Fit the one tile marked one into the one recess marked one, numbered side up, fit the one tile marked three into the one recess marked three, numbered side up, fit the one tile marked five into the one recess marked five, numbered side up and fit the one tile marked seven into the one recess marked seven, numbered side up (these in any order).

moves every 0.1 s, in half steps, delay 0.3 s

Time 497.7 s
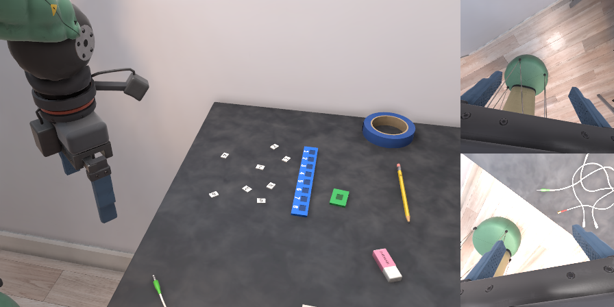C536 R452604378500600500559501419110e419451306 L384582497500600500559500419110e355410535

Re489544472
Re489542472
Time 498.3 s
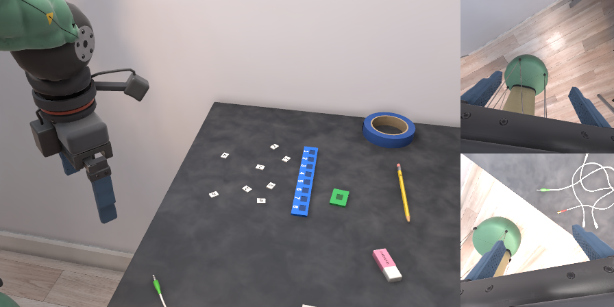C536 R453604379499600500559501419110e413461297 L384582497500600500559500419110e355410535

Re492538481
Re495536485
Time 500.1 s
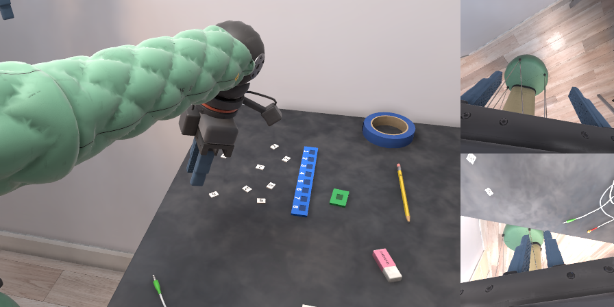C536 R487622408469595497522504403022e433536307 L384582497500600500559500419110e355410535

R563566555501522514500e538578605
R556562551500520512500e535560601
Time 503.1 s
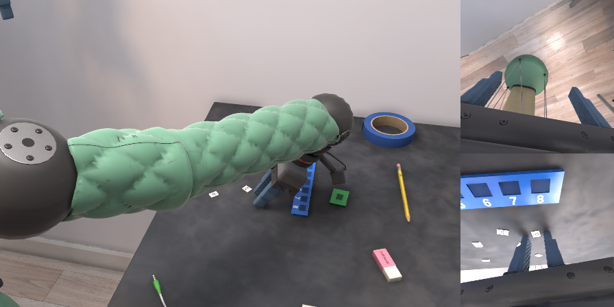C536 R512654430450586509492506400022e446570347 L384582497500600500559500419110e355410534

hold
hold
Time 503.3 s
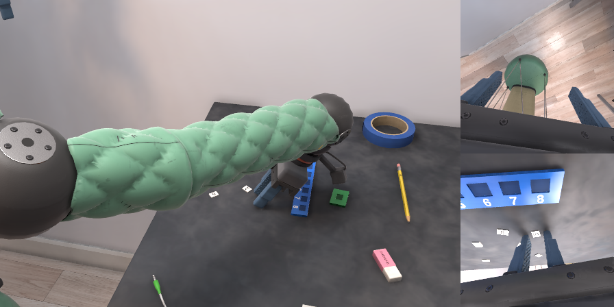C536 R512654430451586509492506400022e446570347 L384582497500600500559500419110e355410534

hold
R498492500
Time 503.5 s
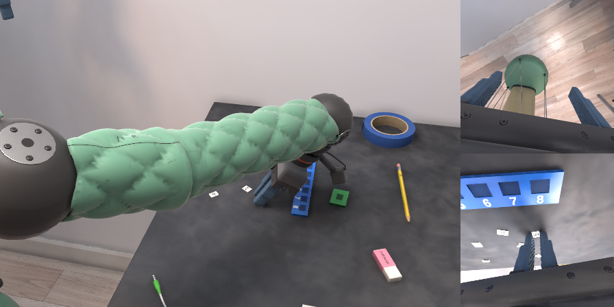C536 R512654430451587509492506400011e446570347 L384582497500600500559500419110e355410534

R498486500500498500500
R502480502500490500500
R511476506498478498500
R523476512498460498500
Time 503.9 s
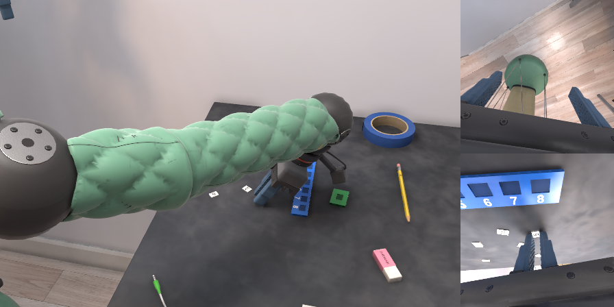C536 R513653430451587509492506400011e446570347 L384582497500600500559500419110e355410534

R530480517497446496500
R536484520497436496500
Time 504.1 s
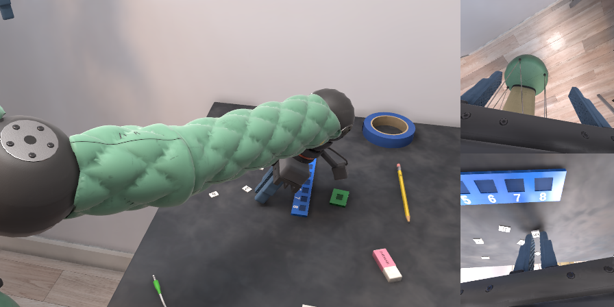C536 R513652431450587506497506400011e446570347 L384582497500600500559500419110e355410534

R538488519497430496500
R540492519499430494500
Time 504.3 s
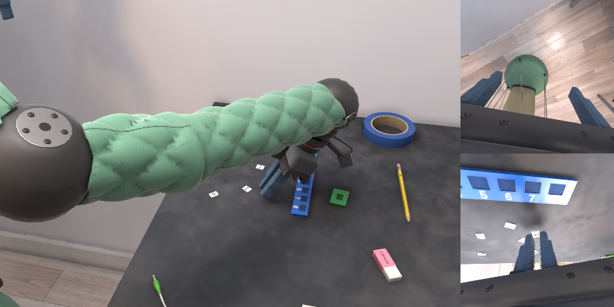C536 R516650432450587498513505401011e449569351 L384582497500600500559500419110e355410534

R540494519499428494500e530484576
R540496517499428494500e527482568
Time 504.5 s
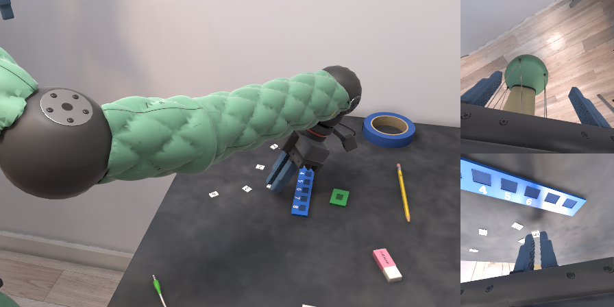C536 R520649434453587486536504407011e452568359 L384582497500600500559500419110e355410534

R540500517499430494500
R538502517501434496500
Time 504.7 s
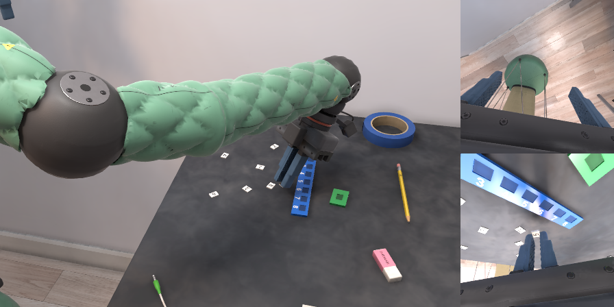C536 R525649436460588475559503419011e455567365 L384582497500600500559500419110e355410534

R534504518501438496500
R527504513501452496500
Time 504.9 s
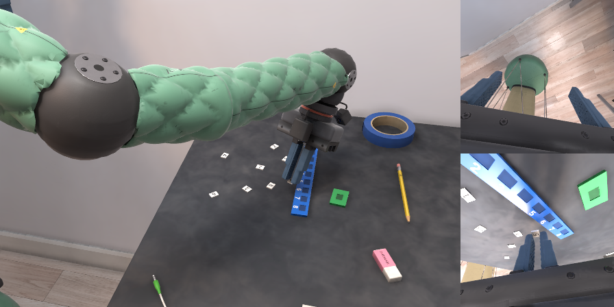C536 R530649438470589465578502438011e458564371 L384582497500600500559500419110e355409534

R516504509502468498500
R505502503502484498500
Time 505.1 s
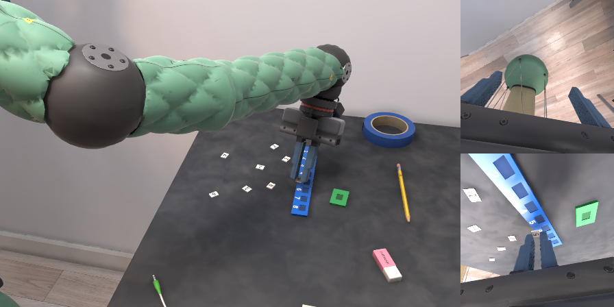C536 R534649440479589459591501458011e459563374 L384582497500600500559500419110e355409534

hold
R498496500
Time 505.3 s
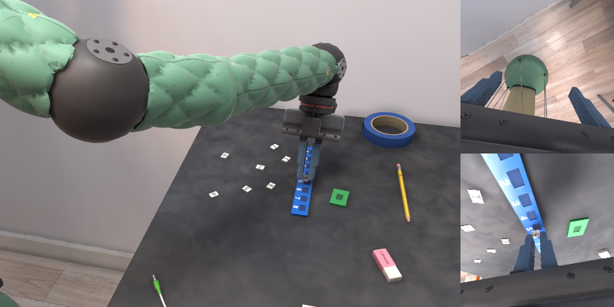C536 R537650441487589457596500473011e460562376 L384582497500600500559500419110e355409534

hold
hold
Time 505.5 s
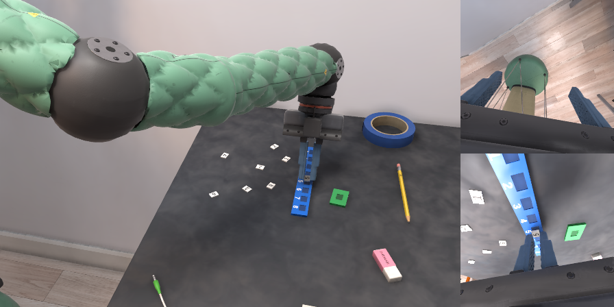C536 R537651441490590457597500477011e460562376 L384582497500600500559500419110e355409534

R498500500
R498504500500502500500
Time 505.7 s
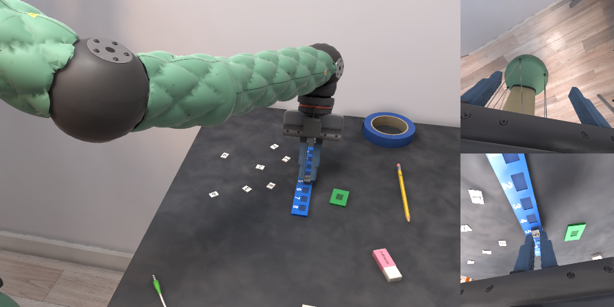C536 R537651441490590457597500477011e460562376 L384582497500600500559500419110e355409534

R496504501
R496502501
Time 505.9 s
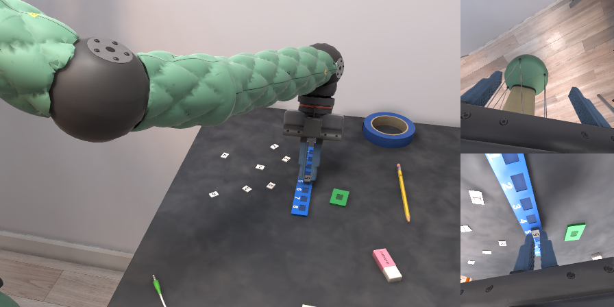C536 R537651441490590457597500477011e460562376 L384582497500600500559500419110e355409534

R496500499
hold
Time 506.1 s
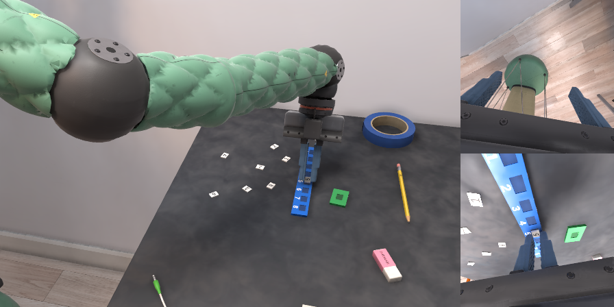C536 R537652441490590457597500476011e460563377 L384582497500600500559500419110e355409534

R493496497
R493498497498500500500
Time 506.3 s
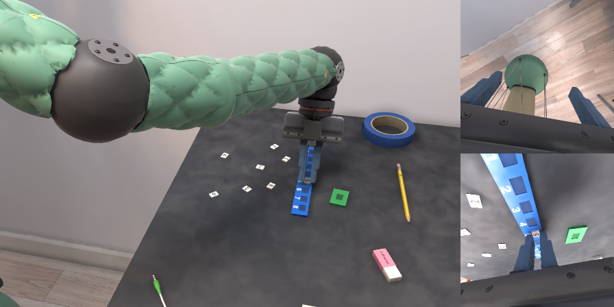C536 R537653441490590457597500476011e460563377 L384582497500600500559500419110e355409534

R494498499494500501500
R496496501490500502500
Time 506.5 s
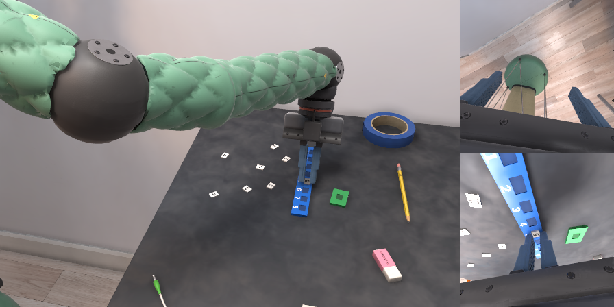C536 R537653441490590457597500476011e460563377 L384582497500600500559500419110e355409534

hold
hold
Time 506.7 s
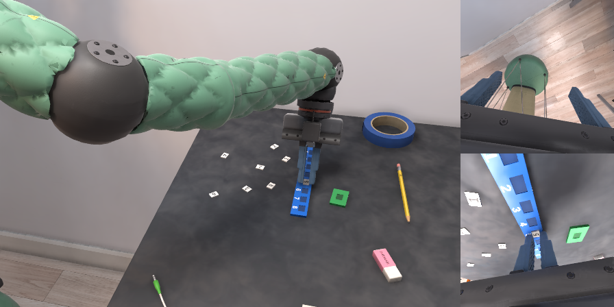C536 R537653441489589456597500476011e460563376 L384582497500600500559500419110e355409534

R498496500500500500500
hold
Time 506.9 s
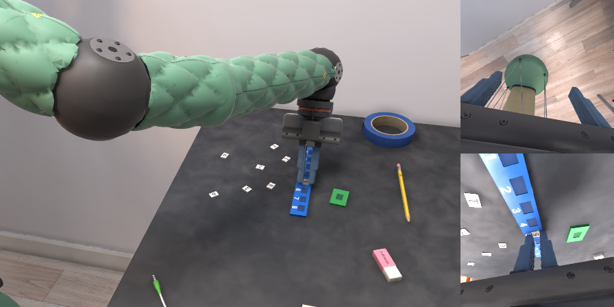C536 R537653441489587453597500476011e460563378 L384582497500600500559500419110e355409534

R498496500500500500511
hold
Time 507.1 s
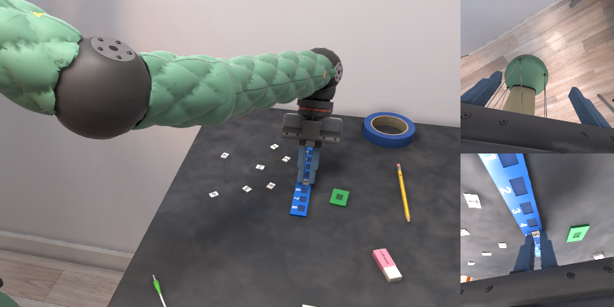C536 R537653441489587453597500476011e460563379 L384582497500600500559500419110e355410534

hold
hold
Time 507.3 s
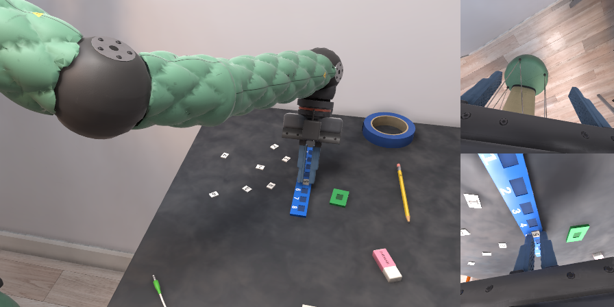C536 R537653441488587453597500476011e460563379 L384582497500600500559500419110e355409534

hold
hold
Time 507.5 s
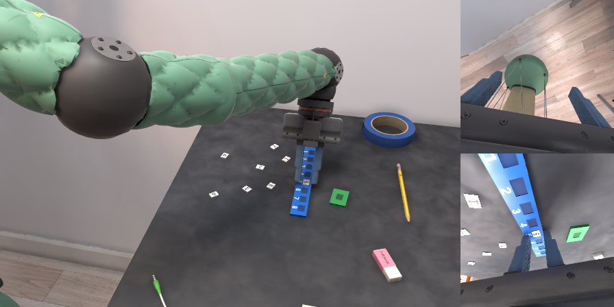C536 R537653441488587453597500476022e460563379 L384582497500600500559500419110e355409534

R496492501
R496486501500498500500
R493480503500490500500
R485476509500478498500
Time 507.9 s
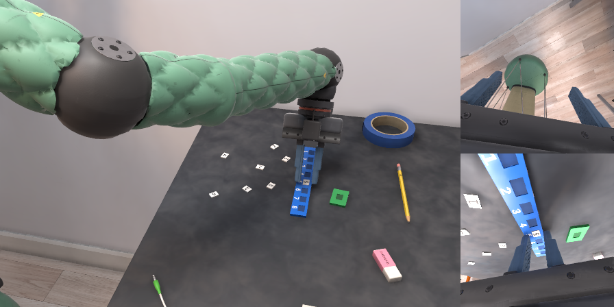C536 R537653441488587453597500476022e460563379 L384582497500600500559500419110e355409534

R476480515500460498500e504488489
R469484520500444498500
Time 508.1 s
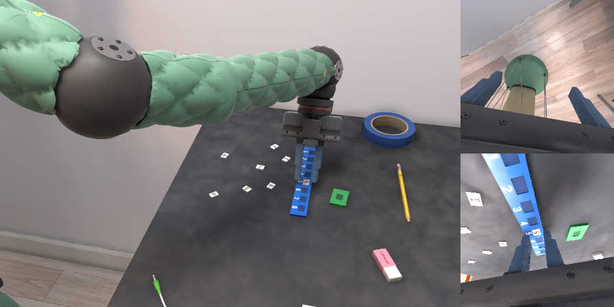C536 R537651441489587452597500478022e460563379 L384582497500600500559500419110e355409534

R466488525500434498500
R462494527500432498500
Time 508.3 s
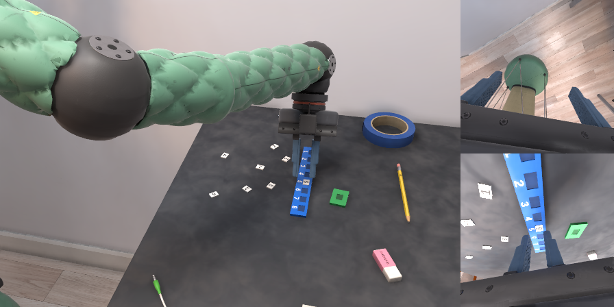C536 R535649442495587451599499488022e460562376 L384582497500600500559500419110e355409534

R462498527500428498500
R462498525502428498500
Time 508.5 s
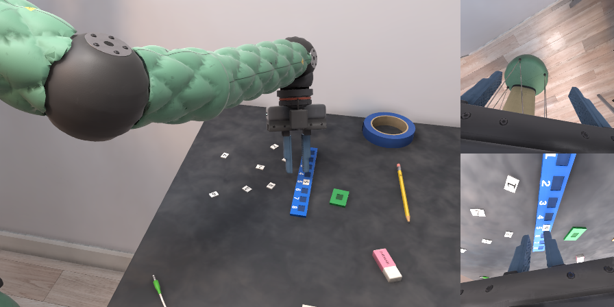C536 R532648444506587451599499510022e461560372 L384582497500600500559500419110e355410534

R462500525502428498500e496484466
R462502527502428498500
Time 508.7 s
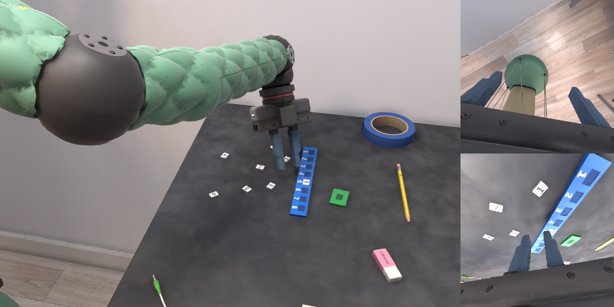C536 R528648447519587454594498535022e460558368 L384582497500600500559500419110e355410534

R462504527502430498500
R466504525504436497500
